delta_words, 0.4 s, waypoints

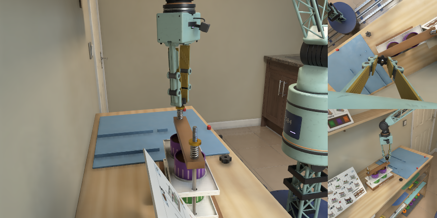R 42 226 790, 0 100 0, -50 0 -86, 37. Camera 486, -1 32 95, 100 3 0

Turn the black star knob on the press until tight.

R right 0 cw 37 close 6
